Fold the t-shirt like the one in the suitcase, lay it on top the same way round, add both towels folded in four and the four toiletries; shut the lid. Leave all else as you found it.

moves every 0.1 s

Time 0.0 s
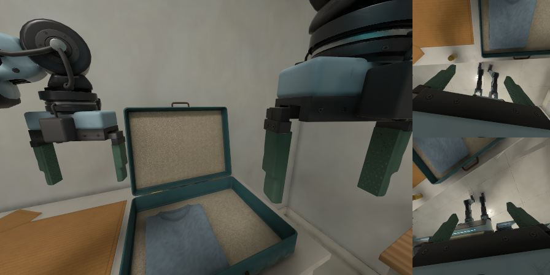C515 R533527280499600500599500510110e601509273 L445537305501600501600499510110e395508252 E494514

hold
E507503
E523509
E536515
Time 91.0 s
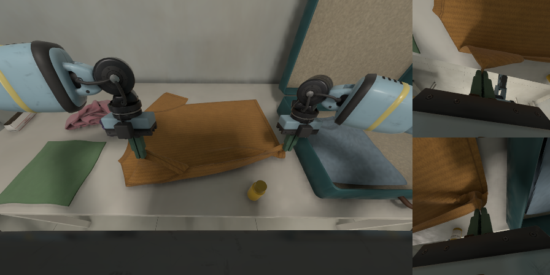C553 R574606317500597474600500502003e625543272 L453586299501594467600500502003e387525277 E500552

R500500514495500499500 L497500531505500500500
R500500514495500500500 L497502531504500500500
R500502514496500500500 L497506530503500500500
R500504514496500500500 L497509530503500500500
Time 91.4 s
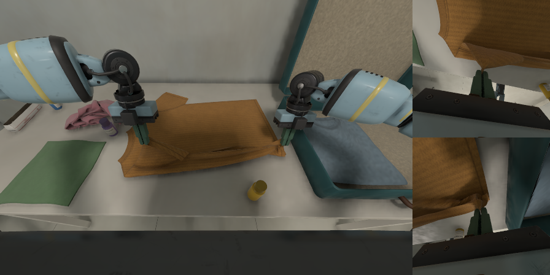C553 R574606323501595468600500502003e619544278 L452587312501596472600499502003e391526279 E500552

R499505513496500500500 L497510530503500500500e511504508
R499505512496500500500 L497512529e512503508
R500505512496500500500 L497513528502500500500
R501507511496500500500 L497515527503500500500
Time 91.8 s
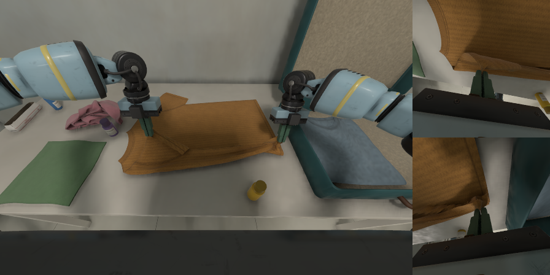C553 R574609329500592462600500501003e612545283 L450593325501597474600499502003e396529284 E500552

R500506510497500499500 L497516526
R499505510497500499500 L498517525502500500500
R500506510497500500500 L498518524503500501500
R500507509496500500500 L498520523
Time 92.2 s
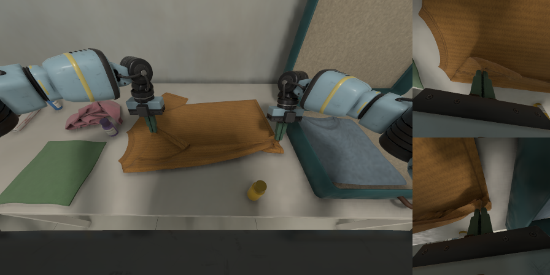C553 R574612332501591458600500502003e605548287 L449600334501597477600500502003e402534287 E500552

R500507508496500500500 L498522522502500500500
R499506506497500500500 L498521519502500500500
R500504504498500500500 L498516515502500500500
R500502502 L499509509
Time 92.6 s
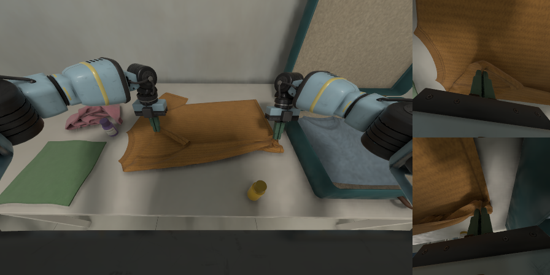C553 R574614335501588453600500501003e599550290 L448608342501598479600500502003e407539290 E500552

R500501501
hold
hold
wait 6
R500501502499500500500 L499503503
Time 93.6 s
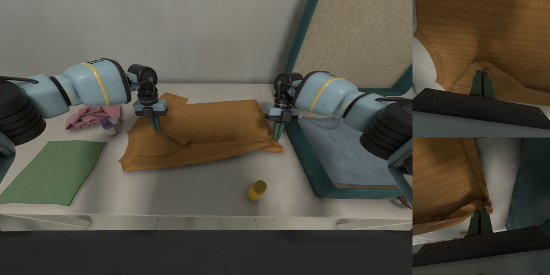C553 R574614335501588453600500502003e599550290 L448609343501598480600500502003e408539290 E500552

R500502503 L499507507
R499504505 L499511510
R499505506 L499512513
R499506506 L499513515
